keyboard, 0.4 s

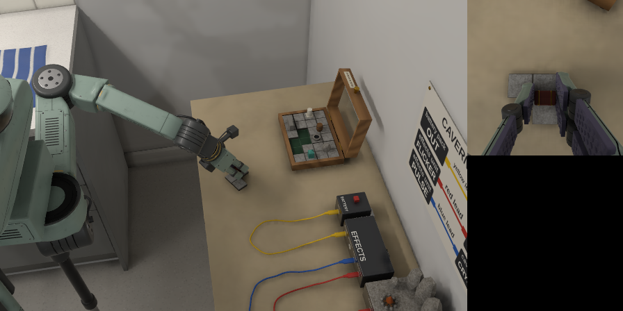R -60 1140 958, 39 87 31, 63 0 -78, 24. Camera 1976, -4 75 66, 100 6 0

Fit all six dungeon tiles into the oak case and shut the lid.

> r8 x8
